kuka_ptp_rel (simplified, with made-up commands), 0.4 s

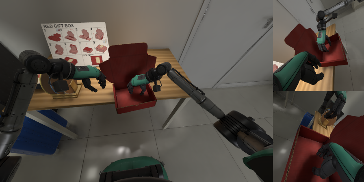R joints 44 34 -40 101 69 -70 -33, 504 -61 800, 3 6 -100, 31 95 7, 41, tips 15 19 124, 21 75 125, 4 75 125, -12 76 121, -28 78 109. L joints 33 33 -15 123 60 -88 -15, 469 123 907, 7 -5 -100, -56 83 -8, 21, tips 15 -29 125, 21 -65 126, 4 -65 126, -13 -65 122, -27 -67 110. Torso joints 203. Base. Camera 158 -10 1245, 63 -9 -77, -12 -99 2

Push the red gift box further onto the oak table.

R: PTP_REL {A1 -3.14, A2 0.96, A3 0.79, A4 4.29, A5 -6.58, A6 4.30, A7 8.71}
L: PTP_REL {A1 -2.53, A2 1.29, A3 3.26, A4 5.45, A5 -3.22, A6 -0.30, A7 7.78}
L: GRIP(21.2)
